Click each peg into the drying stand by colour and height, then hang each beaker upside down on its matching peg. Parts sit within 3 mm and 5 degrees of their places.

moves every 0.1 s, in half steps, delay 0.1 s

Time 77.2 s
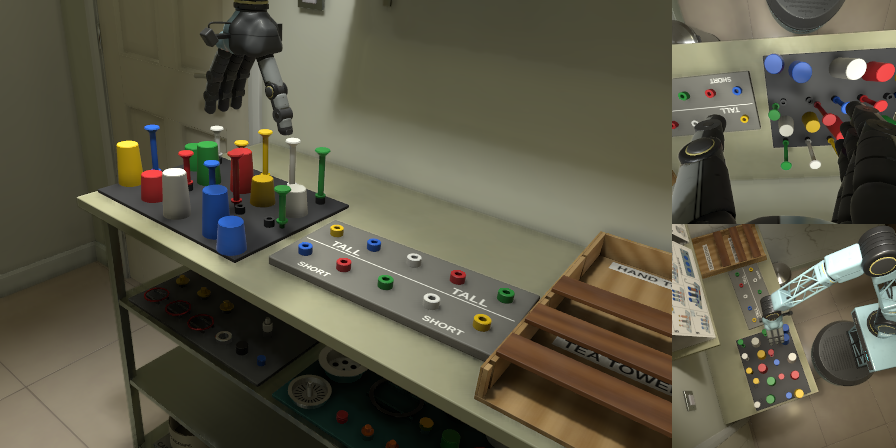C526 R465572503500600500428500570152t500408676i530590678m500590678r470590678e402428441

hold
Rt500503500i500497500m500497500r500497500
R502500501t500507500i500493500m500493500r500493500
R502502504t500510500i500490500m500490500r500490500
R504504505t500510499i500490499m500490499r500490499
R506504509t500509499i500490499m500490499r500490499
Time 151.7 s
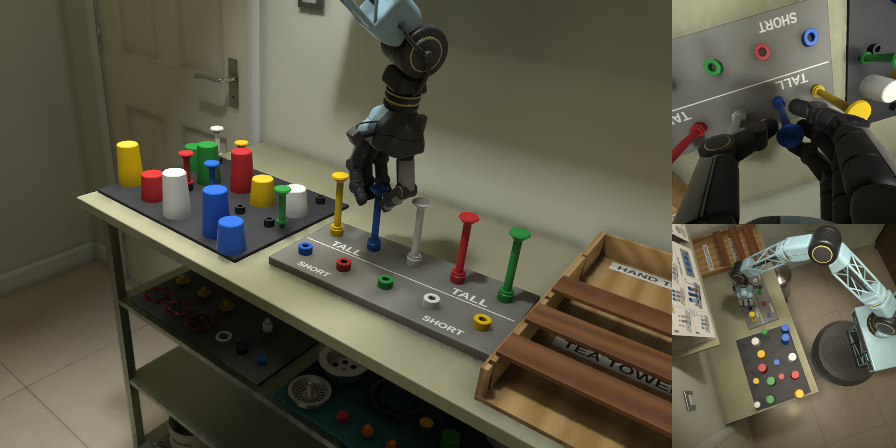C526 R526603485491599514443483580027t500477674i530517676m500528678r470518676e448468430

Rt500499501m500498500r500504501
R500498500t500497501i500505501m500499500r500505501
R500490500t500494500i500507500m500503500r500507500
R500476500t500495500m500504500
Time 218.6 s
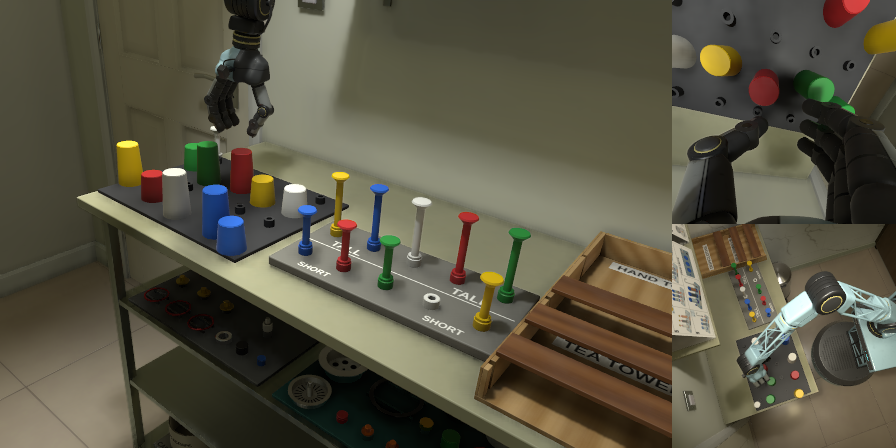C526 R446598572490599504409489540042t500466676i530532678m500532678r470532678e421459483

R441516598502502501500
R444514597502502501500
R447514592
R453512579
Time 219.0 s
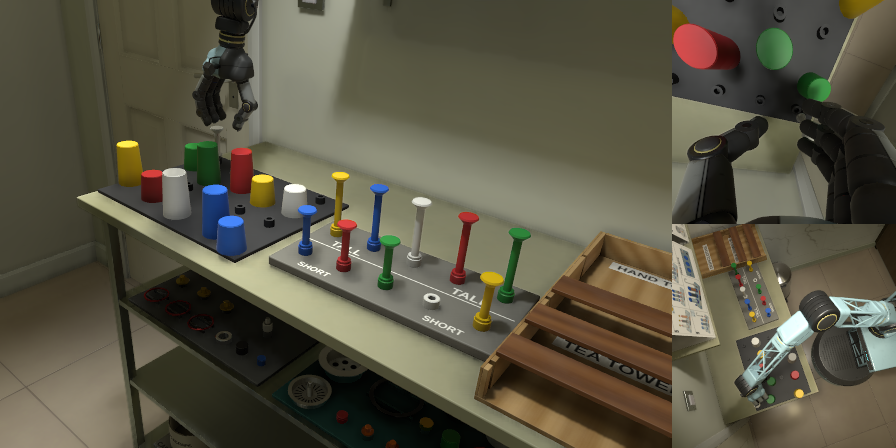C526 R434601593489599505410488541042t500466676i530532678m500532678r470532678e417467496

R463510562502500501500
R475506543
R485504526
R494502513
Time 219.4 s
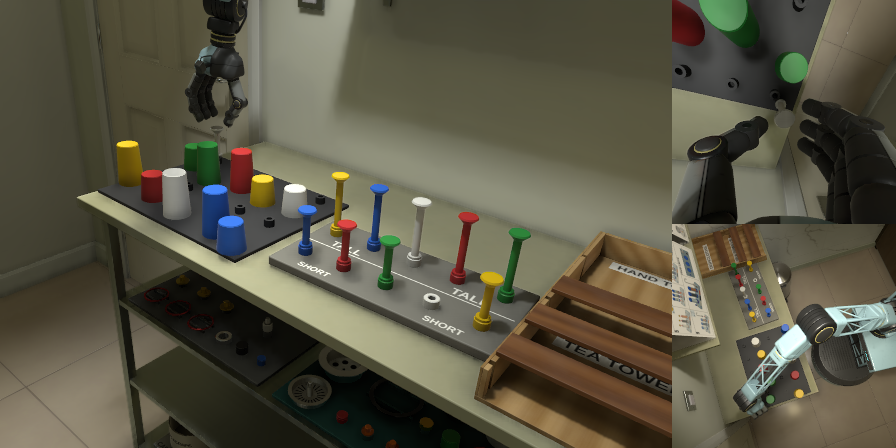C526 R428602603488599505410487541042t500466676i530532678m500532678r470532678e414472503

hold
hold
hold
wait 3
R498522496
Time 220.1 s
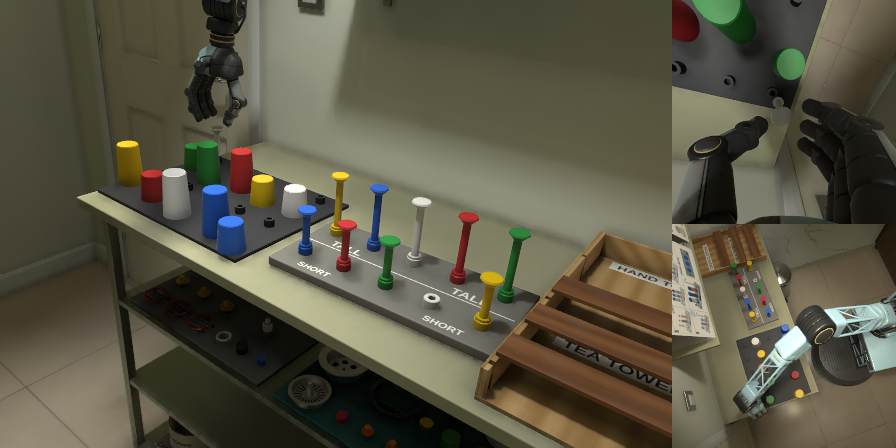C526 R428602603488599505410487541042t500466676i530532678m500532678r470532678e414473504

R498542496
R498550496
R499538497t500502500i500499500m500499500r500499500
R499526497t500505500i500495500m500495500r500495500
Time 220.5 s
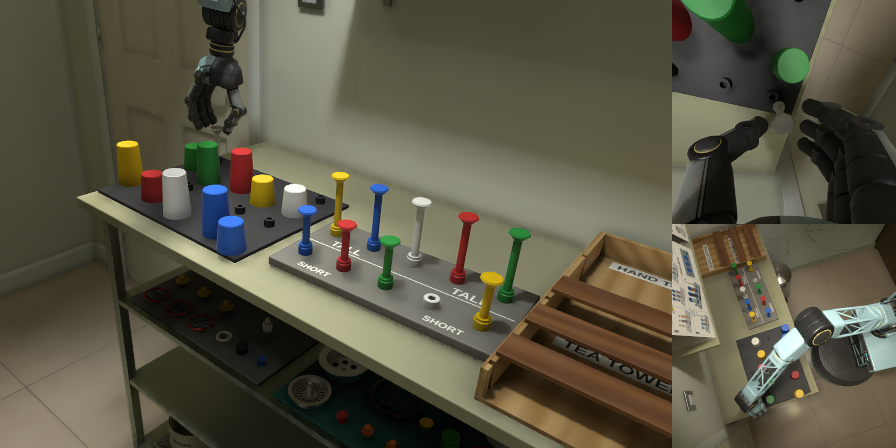C526 R428610603488599505410487541042t500466676i530532678m500532678r470532678e415476506

R500516500t500508500i500492500m500492500r500492500
Rt500511500i500490500m500489500r500490500
Rt500512500i500489500m500489500r500489500
Rt500502500i500500501m500499500r500500501
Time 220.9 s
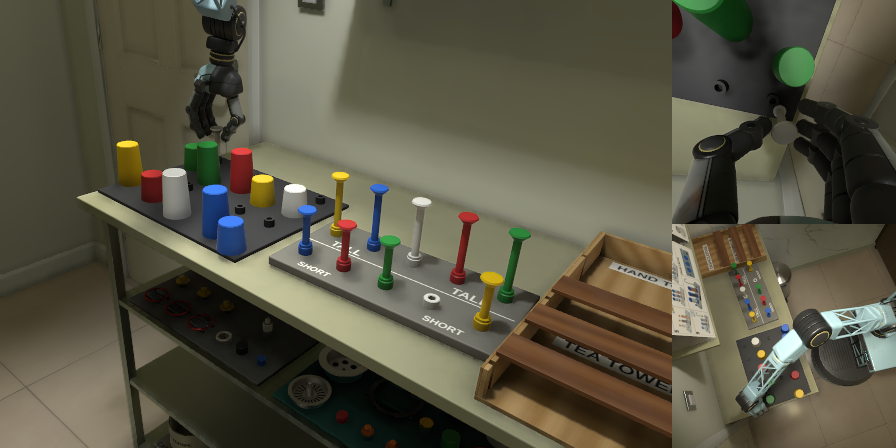C526 R428613603488599505410487541024t500475676i530523678m500523678r470523678e416478506

Rt500505498i500498499m500498499r500498499
Rt500510496i500494498m500494498r500494498
Rt500516494i500490497m500490497r500490497
hold
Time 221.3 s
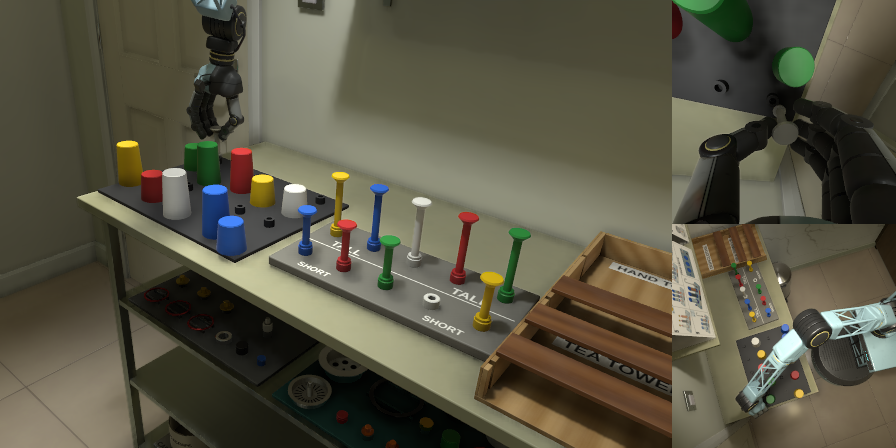C526 R428613603488599505410487541013t500483674i530518677m500519677r470517677e416478506

Rt500509497m500491498
R500498500m500490498
R500490500i500498500m500489497r500498500
R501476498t500507498m500488497
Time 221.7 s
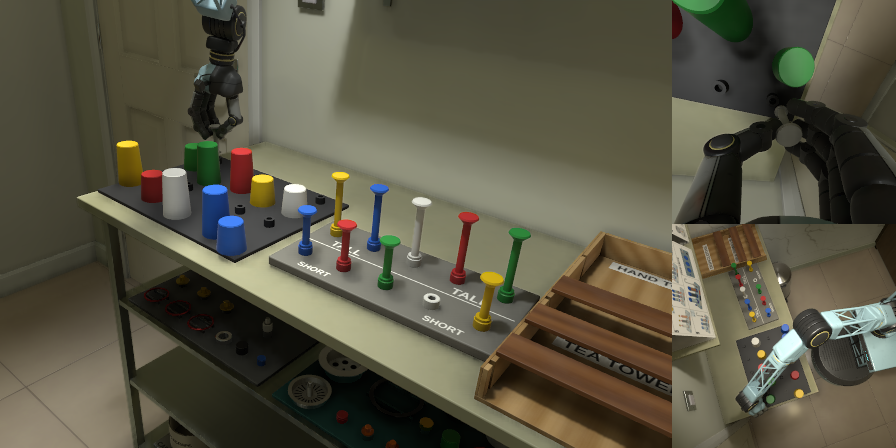C526 R428613603488599505410487541009t500486673i530512675m500520678r470512675e416477506

R506454494
R515436488i500499500m500488496r500499500
R533430471t500508497i500499500m500487496r500499500
R554434454
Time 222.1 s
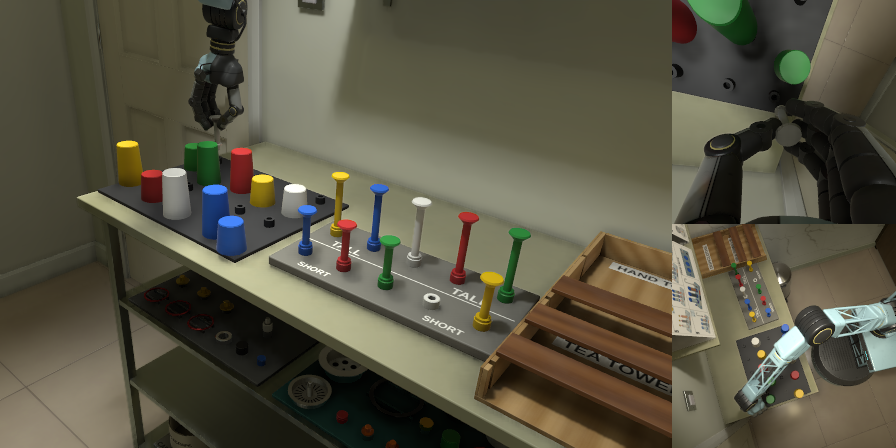C526 R429605601488599506410487541009t500486674i530510675m500519678r470510675e415473503

R569446437i500499500r500499500
R577458426t500509497
R579470418
R577476414i500499500r500499500
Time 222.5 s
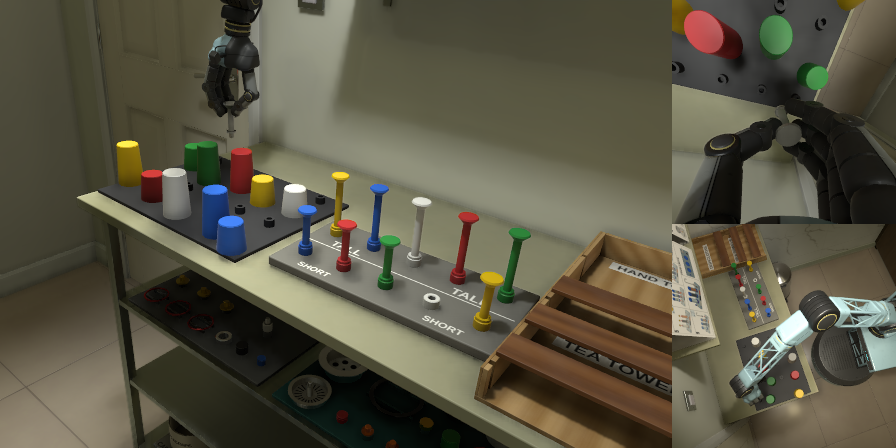C526 R444592588489599506410487541009t500487674i530509675m500519678r470509675e420463488

R572480411t500508497m500486496
R567482408t500507498
R565484404t500506498
R559484398t500506498i500501500m500487496r500501500
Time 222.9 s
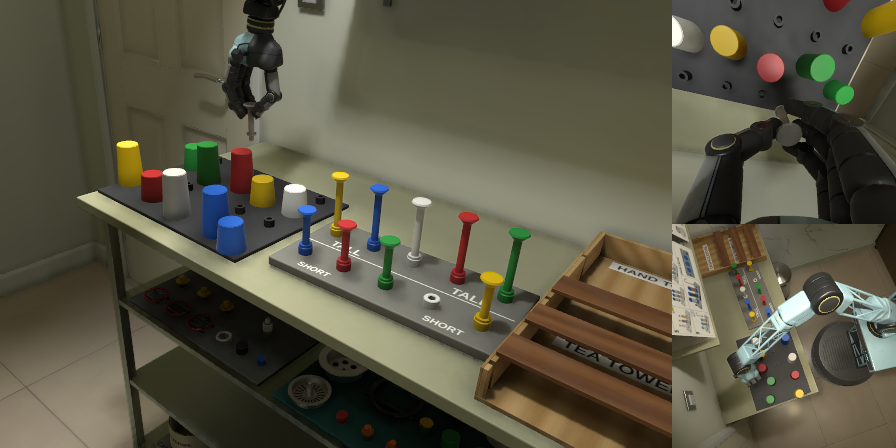C526 R459588569488599506410487541009t500486674i530509675m500519678r470509675e425457474

R551484395t500505499i500502501m500490497r500502501
R548484393t500504499
R545486391t500504499i500502501r500502501
R542488391t500503499m500491497
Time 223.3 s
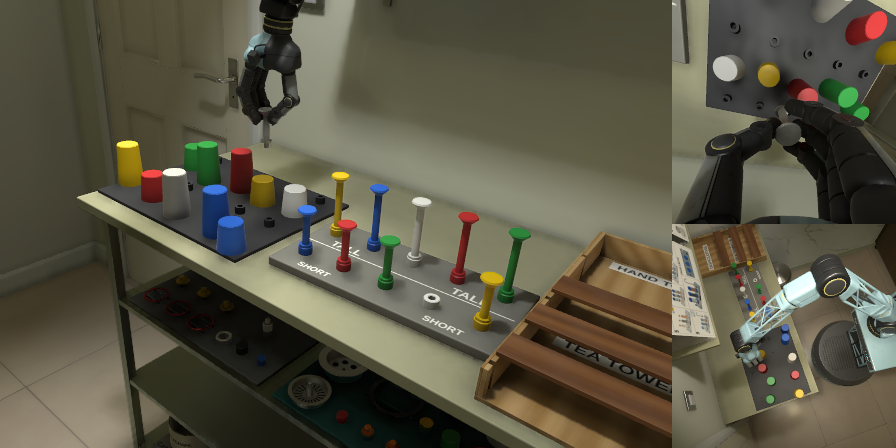C526 R469585547489599506410487541010t500485675i530510676m500519679r470510676e426451460

R540486390t500502499
R540486390i500502501r500502501
R543488392t500502500
R547490394497502501500t500503499m500491497
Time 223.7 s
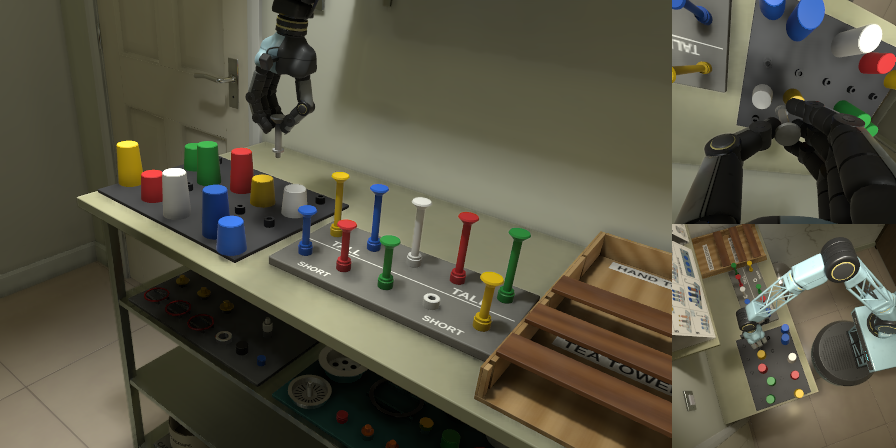C526 R478583524489599506410487541010t500484675i530512677m500519678r470512677e426446446

R555492397t500504499
R561492399i500499500r500499500
R567494403
R571496408
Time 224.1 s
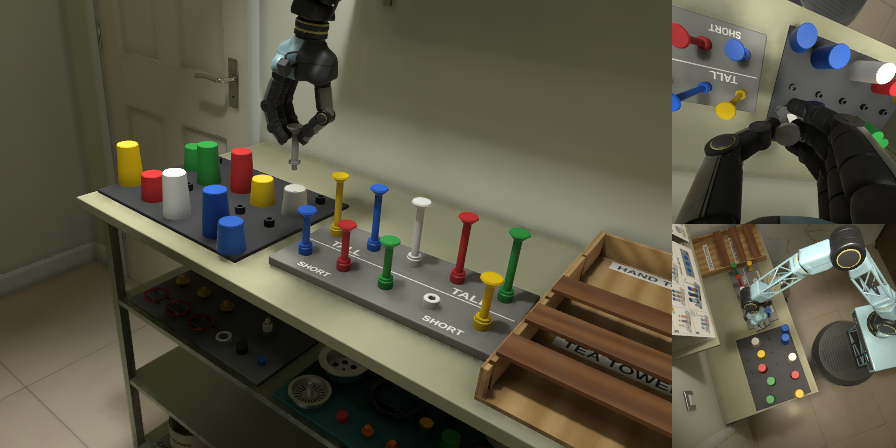C526 R489581503488599505410487542010t500484675i530512677m500518678r470512677e428445435

R578498412500500500500t500503499i500501500m500492498r500501500
R581500415
R585504419t500502500m500493498
R588506423
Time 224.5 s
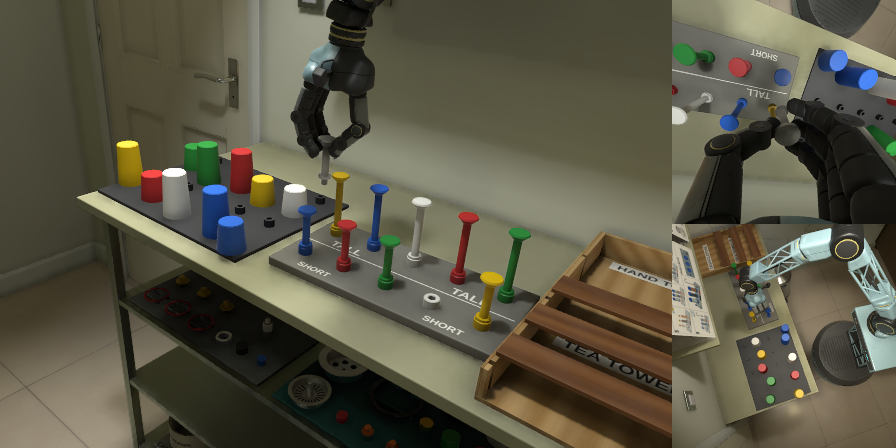C526 R505581485488599506410487542011t500484675i530512677m500518679r470512677e434450426

R592510428m500492497
R594514432m500493498
R595520435i500501500
R592528435m500494498r500501500
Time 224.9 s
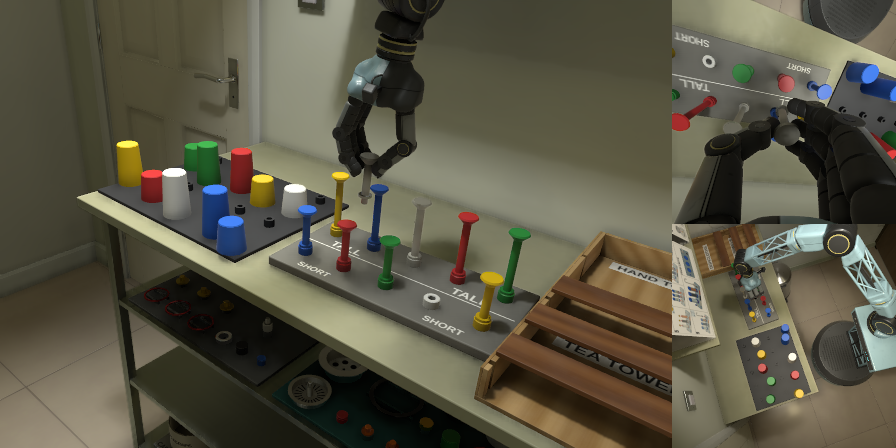C526 R522582472488599506410487542011t500483676i530513677m500518678r470513677e440458421

R585538431t500502499
R576548427
R561556425
R546560422t500504499i500499500m500493498r500499500
